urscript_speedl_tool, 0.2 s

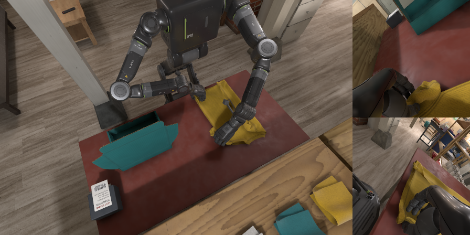R 85 916 644, 0 100 0, 93 0 38, 20, tips 15 28 124, 21 63 126, 4 64 125, -13 57 122, -28 61 109. L 192 914 370, 0 100 1, 81 -1 59, 13, tips 15 -30 125, 21 -60 125, 4 -57 126, -12 -57 121, -27 -63 109. Base. Camera 932, -4 88 48, 100 5 0

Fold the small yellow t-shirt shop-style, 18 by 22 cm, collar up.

speedl(in_tool([0.000, 0.010, 0.000, 0.00, 0.00, 0.00]), a=5) # right
rq_move(224) # right
set_thumb([0.000, 0.016, 0.000]) # right
set_index([0.000, -0.018, 0.001]) # right
set_middle([0.000, -0.013, -0.001]) # right
set_ring([0.000, -0.018, 0.000]) # right
set_little([-0.002, -0.016, 0.000]) # right
speedl(in_tool([-0.002, 0.010, -0.001, 0.00, 0.00, 0.00]), a=5) # left
rq_move(247) # left
set_thumb([-0.001, -0.021, 0.001]) # left
set_index([0.000, 0.015, 0.000]) # left
set_middle([0.000, 0.018, 0.001]) # left
set_ring([0.000, 0.009, 0.004]) # left
set_little([-0.002, 0.014, 0.000]) # left
set_base([0.000, 0.000, 0.00])
